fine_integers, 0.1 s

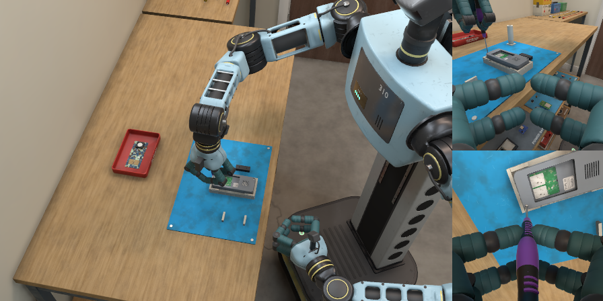R 516 -35 77, 0 2 -100, -69 73 1, 3, tips 18 -10 107, 19 9 107, -19 5 109, -19 -4 109. L 375 142 76, 11 -99 -12, -99 -11 0, 3, tips 19 10 109, 19 -10 109, -19 -10 109, -19 10 109. Base. Camera 707 680 1135, -19 -59 -79, -95 31 0
51621,-3474,7662,-11585,29067,311,286,1824,-973,10704,1857,933,10739,-1857,485,10871,-1857,-444,10887,37464,14178,7625,13823,-12344,12329,343,1856,1000,10935,1857,-963,10872,-1857,-966,10885,-1857,1017,10878,0,0,0

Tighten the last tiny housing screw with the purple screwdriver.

51793,-3613,7505,-10199,29483,344,0,1771,22,9962,2757,-563,9350,-1857,-1311,9224,-1857,1362,9161,37484,14186,7612,13829,-12341,12321,326,1856,973,10885,1857,-978,10885,-1857,-976,10853,-1857,961,10863,-3,1,0
